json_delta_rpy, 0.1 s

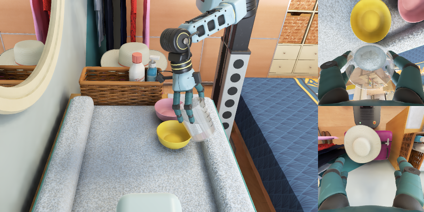R 407 63 1219, 0 0 -100, 0 100 0, 112, tips 19 -66 131, 19 66 131, -19 66 131, -19 -66 131. L 257 743 990, -28 16 -95, -50 -87 0, 72, tips 20 41 131, 19 -47 131, -19 -48 132, -19 43 131. Camera 425 1445 1491, -8 -82 -57, -100 6 5

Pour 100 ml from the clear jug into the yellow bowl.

{"left": {"position": {"x": 0.6, "y": -1.5, "z": -6.8}, "rotation": {"roll": 2.2, "pitch": 3.4, "yaw": 0.0}, "grip": 0.51}}
